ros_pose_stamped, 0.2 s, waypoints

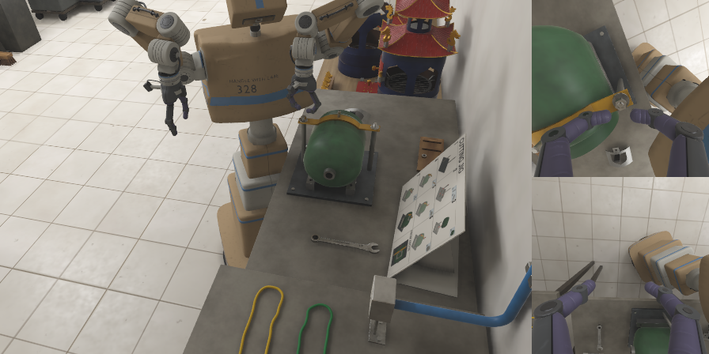R 331 -323 334, -3 0 -100, -88 48 3, 69, tips 0 -44 146, 0 43 147. L 255 105 239, 0 0 -100, -77 -64 0, 23, tips 0 20 130, 0 -19 130. Base. Camera 1491 -300 1066, -74 15 -65, 25 97 -6
right_pose: {position: {x: 0.3310, y: -0.3235, z: 0.3339}, orientation: {x: 0.510, y: -0.860, z: -0.008, w: 0.015}}
right_gripper: {position: 0.0694}
right_thumb: {thumb_x: 0.0000, thumb_y: -0.0435, thumb_z: 0.1457}
right_index: {index_x: 0.0000, index_y: 0.0425, index_z: 0.1466}
left_pose: {position: {x: 0.2545, y: 0.1047, z: 0.2392}, orientation: {x: 0.906, y: -0.424, z: 0.002, w: 0.002}}
left_gripper: {position: 0.0228}
left_thumb: {thumb_x: 0.0000, thumb_y: 0.0204, thumb_z: 0.1297}
left_index: {index_x: 0.0000, index_y: -0.0191, index_z: 0.1305}
base: {forward: 0.0000, left: 0.0000, turn_left: 0.000}

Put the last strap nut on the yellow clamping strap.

right_pose: {position: {x: 0.3308, y: -0.3242, z: 0.3336}, orientation: {x: 0.510, y: -0.860, z: -0.008, w: 0.015}}
right_gripper: {position: 0.0696}
right_thumb: {thumb_x: 0.0000, thumb_y: -0.0437, thumb_z: 0.1457}
right_index: {index_x: 0.0000, index_y: 0.0428, index_z: 0.1466}
left_pose: {position: {x: 0.2542, y: 0.1044, z: 0.2572}, orientation: {x: 0.905, y: -0.426, z: -0.002, w: -0.001}}
left_gripper: {position: 0.0238}
left_thumb: {thumb_x: 0.0000, thumb_y: 0.0202, thumb_z: 0.1297}
left_index: {index_x: 0.0000, index_y: -0.0198, index_z: 0.1304}
base: {forward: 0.0004, left: 0.0001, turn_left: 0.000}
